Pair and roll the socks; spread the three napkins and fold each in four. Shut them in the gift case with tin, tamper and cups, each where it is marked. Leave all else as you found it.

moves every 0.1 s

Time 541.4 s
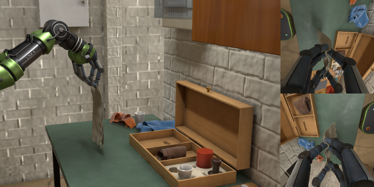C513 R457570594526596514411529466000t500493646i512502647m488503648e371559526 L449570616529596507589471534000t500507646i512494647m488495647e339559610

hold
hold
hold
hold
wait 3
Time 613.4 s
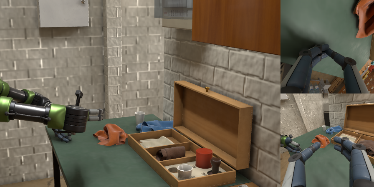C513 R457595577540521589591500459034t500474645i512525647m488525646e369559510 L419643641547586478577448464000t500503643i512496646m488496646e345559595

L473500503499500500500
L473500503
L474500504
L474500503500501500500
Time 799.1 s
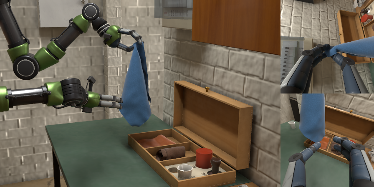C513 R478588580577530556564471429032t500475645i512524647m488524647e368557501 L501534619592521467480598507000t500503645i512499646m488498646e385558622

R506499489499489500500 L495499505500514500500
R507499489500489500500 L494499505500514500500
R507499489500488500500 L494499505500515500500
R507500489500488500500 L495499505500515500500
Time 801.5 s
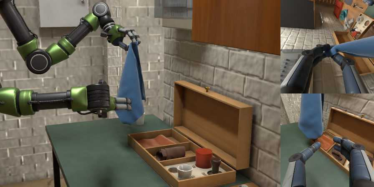C513 R485588571554529579584471453032t500475645i512524647m488524647e383561513 L497534622570521432485598514000t500503645i512499646m488498646e394554631

hold
hold
hold
hold
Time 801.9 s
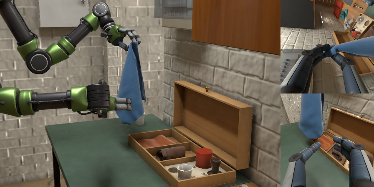C513 R485588571554529579584471453032t500475645i512524647m488524647e383561513 L497534622570521432485598514000t500503645i512499646m488498646e394554631

hold
hold
hold
hold
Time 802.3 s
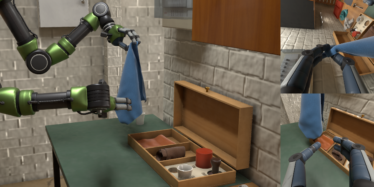C513 R485588571554529579584472453032t500475645i512524647m488524647e383561513 L497534622570521432485598514000t500503645i512499646m488498646e394554631

hold
hold
hold
R499501499501499500500 L498500499500501500500
R500502498501498500500 L498500497500502500500
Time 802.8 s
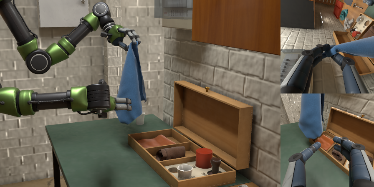C513 R485588571554529579584472454032t500475645i512524647m488524647e383561513 L497534622570521432485598514000t500503645i512499646m488498646e394554631

R501504497501497501500 L497501495500503500500
R501504497501496501500 L497502494500504500500
R501507497501494502500 L496503492500505500500
R502508497501494502500 L496504491500506499500
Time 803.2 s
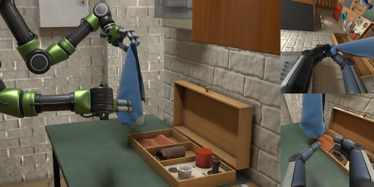C513 R485590571550529582586473457032t500475645i512524647m488524647e386562513 L496535620567521429485598515000t500503645i512499646m488498646e394554631

R502509497501493502500 L495504490500507499500
R502508498502493502500 L495504490499507499500
R502508498502493502500 L495504490499507500500
R502507499502494501500 L495504490499507500500
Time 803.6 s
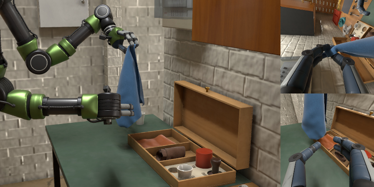C513 R486593570542528586590476464032t500475645i512524647m488524647e392562514 L494536617562520424487598515000t500503645i512499646m488498646e394554631

R502507499501494501500 L495504490500507500500
R502506500501494501500 L495504489500507499500
R502505501501494502500 L495504489500508499500
R503505502501494502500 L495504490499508500500
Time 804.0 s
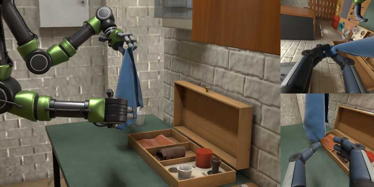C513 R487595570536527589593478470032t500475645i512524647m488524647e398562514 L493538613555519419489598516000t500503645i512499646m488498646e394554630

R503505503501494502500 L496504490499507500500
R504504504501494501500 L496504490500507500500
R504504506501495501500 L495504489500507500500
R504504508501495501500 L495504489500507499500
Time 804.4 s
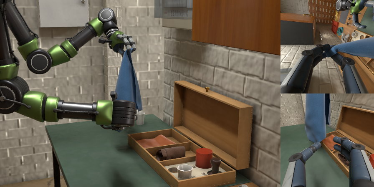C513 R488597571529527592595480476032t500475645i512524647m488524647e404562514 L492540610548519414490598516000t500503645i512499646m488498646e395554630

R504504509501495502500 L495504490499507499500
R505503509501495501500 L495504491499507500500
R505502510501495501500 L496504491500506500500
R505502510500496501500 L496503491500506500500
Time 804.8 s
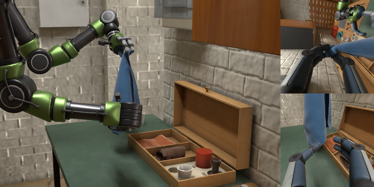C513 R490598575523526594597482481032t500475645i512524647m488524647e410561515 L490541606541518411492598516000t500503645i512499646m488498646e396553630

R504502509500497501500 L496503492500505500500
R504501508500497501500 L496502494499505500500
R503500506 L497502495
R502500505 L497501496500503499500
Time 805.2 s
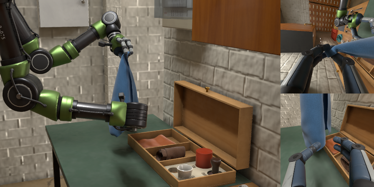C513 R492599578519526595597483485032t500475645i512524647m488524647e414561515 L490542604536517408493598516000t500503645i512499646m488498646e396553629

R500499503500499500500
hold
R499499500 L499499500500500500500
L499499500
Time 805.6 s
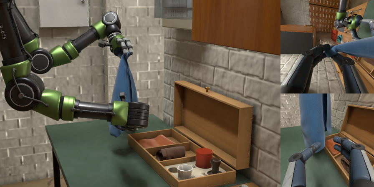C513 R492599578518526595598483486032t500475645i512524647m488524647e415560515 L489543603535518408494598516000t500503645i512499646m488498646e396553629

hold
hold
hold
hold
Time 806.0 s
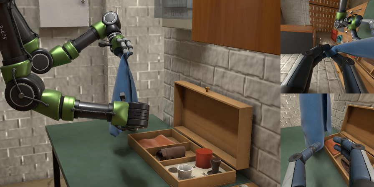C513 R492599578518526595598483486032t500475645i512524647m488524647e415560515 L489543603535518408494598516000t500503645i512499646m488498646e396553629

hold
hold
hold
hold
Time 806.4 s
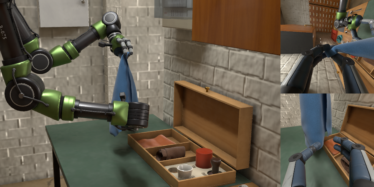C513 R492599578518526595598483486032t500475645i512524647m488524647e415560515 L489543604535518408494598516000t500503645i512499646m488498646e396553629

hold
hold
hold
hold
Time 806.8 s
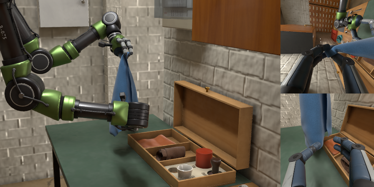C513 R492599578518526595598483486032t500475645i512524647m488524647e415560515 L489543604535518408494598516000t500503645i512499646m488498646e396553629

hold
R501501501
R504503502
R507505504500499500500
R510507505500498500500
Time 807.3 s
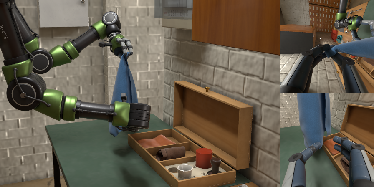C513 R493600579518526595598483486032t500475645i512524647m488524647e417560516 L489543603535518408494598516000t500503645i512499646m488498646e396553629

R511508507500498500500
R512508508500498500500
R511508508500498500500
R511508509500498500500
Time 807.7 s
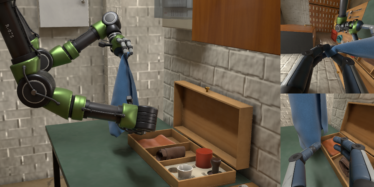C513 R498603581516525595598484488032t500475645i512524647m488524647e424558517 L490543604535518408494598516000t500503645i512499646m488498646e396553629

R509508511500497500500
R508507512
R508505513499497500500
R507504514
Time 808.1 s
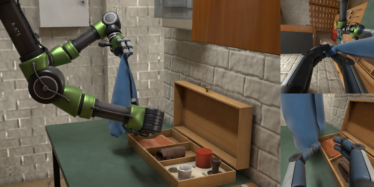C513 R501606585513525596598484491032t500475645i512524647m488524647e432555519 L489543603535518408494598516000t500503645i512499646m488498646e396553629

R507502515499497500500
R506501516500497499500
R505499516
R503499516500498500500
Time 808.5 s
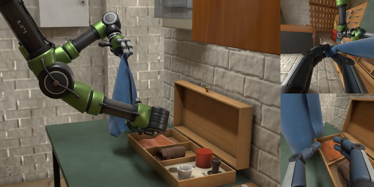C513 R503606591510526596598483495032t500475645i512524647m488524647e438552522 L489543604535518408494598516000t500503645i512499646m488498646e396553629

R501499514
R499499511
hold
hold
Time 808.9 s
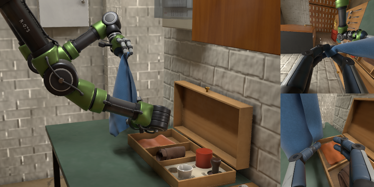C513 R504606595508526596599484496032t500475645i512524647m488524647e440551523 L489543604535518408494598516000t500503645i512499646m488498646e396553629

hold
hold
R497499502
R495499504
R493499506
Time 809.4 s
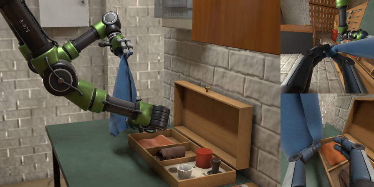C513 R503606596509526596599484496032t500475645i512524647m488524647e440551524 L489543604535518408494598516000t500503645i512499646m488498646e396553629

R492498506
R493498505
R493498504
R495498503
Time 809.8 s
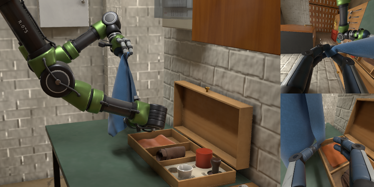C513 R501606597509526596599484496032t500475645i512524647m488524647e437552524 L489543604535517408494598516000t500503645i512499646m488498646e396553629

hold
hold
hold
hold
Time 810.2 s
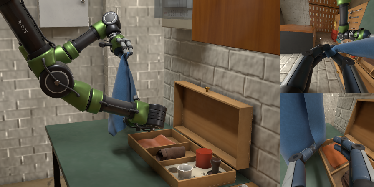C513 R501606598509526596599484496032t500475645i512524647m488524647e437553524 L489543604535517408494598516000t500503645i512499646m488498646e396553629

hold
hold
hold
hold
hold
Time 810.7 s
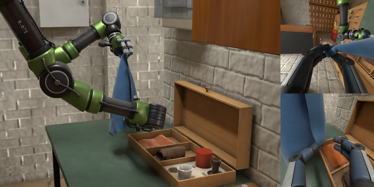C513 R501606598509526596599484496032t500475645i512524647m488524647e437553524 L489543604535517408494598516000t500503645i512499646m488498646e396553629

hold
hold
hold
hold
